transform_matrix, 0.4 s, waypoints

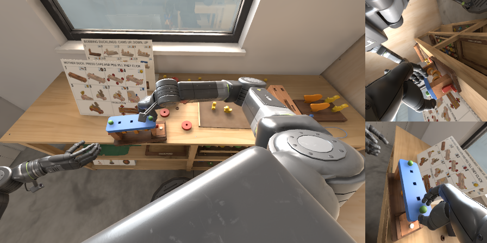R 419 -52 146, 2 3 -100, 87 49 3, 30, tips 15 24 124, 24 69 125, 7 69 125, -10 42 59, -22 41 53. L 415 222 113, 70 -65 -31, 70 71 10, 59, tips 15 -10 124, 22 -84 125, 4 -84 125, -12 -85 122, -27 -86 109. Base. Head -27 55. Camera 64 -32 603, 49 -26 -83, -46 -89 1
right matrix: -0.493 0.869 0.024 0.419 0.870 0.493 0.025 -0.052 0.010 0.034 -0.999 0.146; gripper: 0.030; thumb: 0.015 0.024 0.124; index: 0.024 0.069 0.125; middle: 0.007 0.069 0.125; ring: -0.010 0.042 0.059; little: -0.022 0.041 0.053
left matrix: -0.153 0.700 0.698 0.415 0.283 0.708 -0.647 0.222 -0.947 0.098 -0.307 0.113; gripper: 0.059; thumb: 0.015 -0.010 0.124; index: 0.022 -0.084 0.125; middle: 0.004 -0.084 0.125; ring: -0.012 -0.085 0.122; little: -0.027 -0.086 0.109
base: 0.000 0.000 0.000
head: -0.475 0.968

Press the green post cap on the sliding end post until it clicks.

right matrix: -0.494 0.869 0.025 0.434 0.869 0.493 0.026 -0.043 0.010 0.035 -0.999 0.163; gripper: 0.032; thumb: 0.015 0.023 0.124; index: 0.024 0.070 0.125; middle: 0.007 0.070 0.125; ring: -0.010 0.041 0.065; little: -0.022 0.040 0.058
left matrix: -0.153 0.700 0.698 0.415 0.284 0.708 -0.647 0.222 -0.947 0.100 -0.307 0.113; thumb: 0.015 -0.010 0.125; index: 0.021 -0.084 0.125
head: -0.476 0.967
